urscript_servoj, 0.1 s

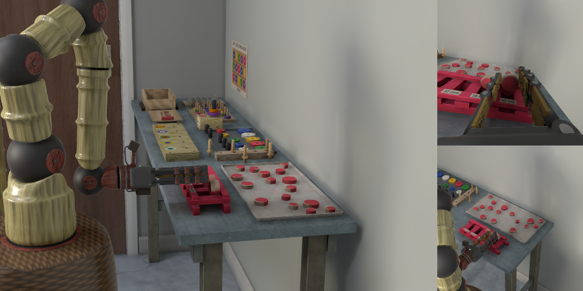R joints -29 -9 64 132 -133 94 -9, 442 0 89, 95 -30 0, -29 -93 24, 39. Torso joints 79. Base. Camera -275 -1408 600, 47 84 -27, 88 -48 1
servoj([-0.5076, -0.1545, 1.1113, 2.2976, -2.3277, 1.6458, -0.1601])
rq_move(179)
set_torso([0.079])
set_base([0.000, 0.000, 0.0000])

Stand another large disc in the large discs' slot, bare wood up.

servoj([-0.4932, -0.1254, 1.1466, 2.2614, -2.3404, 1.6665, -0.1414])
rq_move(196)
